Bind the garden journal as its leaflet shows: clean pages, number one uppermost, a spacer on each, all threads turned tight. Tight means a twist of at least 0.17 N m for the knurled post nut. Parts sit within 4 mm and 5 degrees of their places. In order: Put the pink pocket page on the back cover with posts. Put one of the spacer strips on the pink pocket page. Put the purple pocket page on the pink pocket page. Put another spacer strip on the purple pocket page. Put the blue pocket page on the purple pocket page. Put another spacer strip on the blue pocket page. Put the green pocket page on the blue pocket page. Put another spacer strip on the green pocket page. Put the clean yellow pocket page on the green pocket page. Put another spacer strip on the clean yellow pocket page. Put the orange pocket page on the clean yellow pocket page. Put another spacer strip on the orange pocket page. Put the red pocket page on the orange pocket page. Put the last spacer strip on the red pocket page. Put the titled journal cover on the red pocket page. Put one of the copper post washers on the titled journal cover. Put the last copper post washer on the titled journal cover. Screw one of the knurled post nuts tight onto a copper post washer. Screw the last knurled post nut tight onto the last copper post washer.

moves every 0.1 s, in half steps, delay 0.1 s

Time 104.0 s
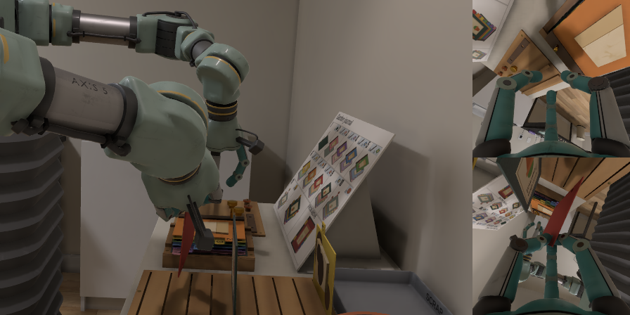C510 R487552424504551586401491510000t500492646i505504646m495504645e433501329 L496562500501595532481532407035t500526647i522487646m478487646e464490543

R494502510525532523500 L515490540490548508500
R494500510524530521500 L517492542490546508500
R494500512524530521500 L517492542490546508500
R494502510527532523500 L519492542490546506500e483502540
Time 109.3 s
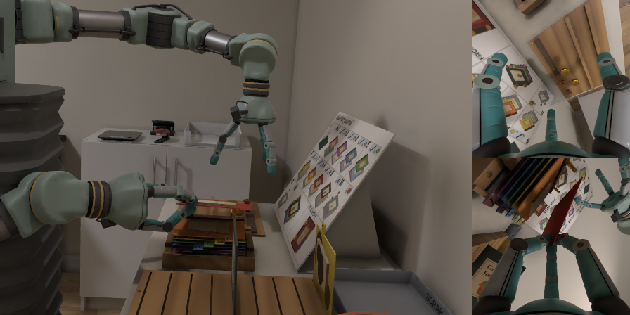C510 R484565465586512550502402520000t500492646i505504646m494504645e378579398 L513557532500600500400500497142t500584646i570459647m429459647e453484567

R494504510502488500500i476485478 L500514498t500488500i491506500m510505500
R494506512500484500500 L502518498t500493499i491505499m509505499
R494508512502484500500m525484479 L502520496t500494500i491505500m509505500
R494510508502486500500 L502520498t500495500i491505500m509506500
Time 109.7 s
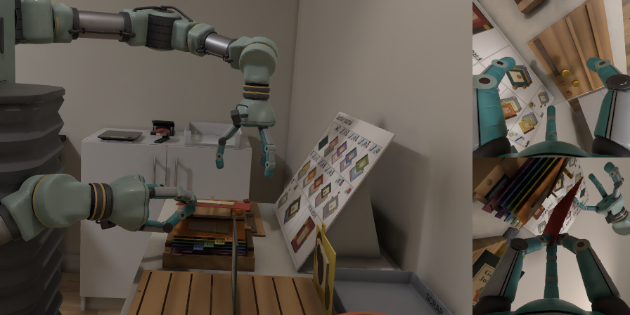C510 R483566467583512555501402519000t500492646i505504645m495504645e381579394 L513559532500600500400500497120t500568647i559466647m441466647e453486566

R494510504502490500500i475484478 L502518498t500495500i490506500m510506500
R496510502 L502518500t500493500i490506500m510506500
R498512500498498500500 L500518498t500492500i490506500m510505500
R498512500 L500518498t500492500i490506498m510506498
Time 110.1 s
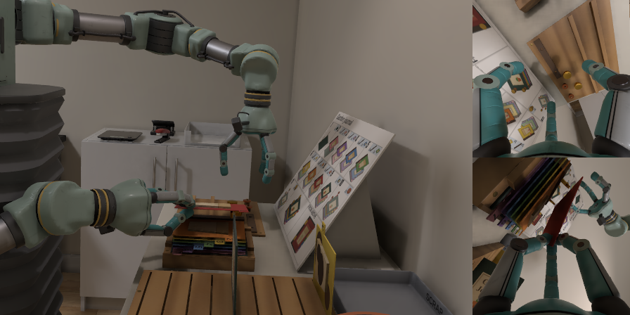C510 R482568469579511561500402519000t500492646i505504645m495504645e384578389 L514563532500600500400500497097t500560647i547473647m453473647e454488565

R498512502494500500500 L502518498t500492500i490506494m510506494
R498512502490500500500 L502518498t500492500i490506490m510506490
R498508502490500498500t500512493i486491490m514492491 L502518498t500492500i489507488m511506488
R498504500t500501500i499500500m501500500 L500520500t500488494i490506492m510506492
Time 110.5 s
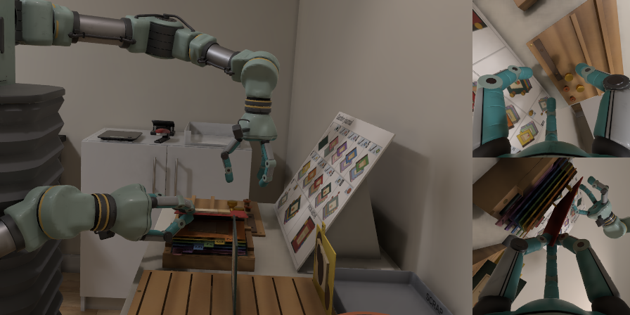C510 R482571469579513560500402522000t500492646i505504645m495504645e384578389 L514567531500600500400500497070t500550647i534480641m466481641e454490564

Rt500499500i501501500m499501500 L502518500t500488490i496502495m504502495
Rt500498500i502501500m498501500 L502518500t500489488i497501498m503502498
R494500494498498502500t500497499i503501499m497501499 L502518498t500489492
R486502486496496504500t500494499i505502499m495502500 L500520498t500493500i494504498m506504498
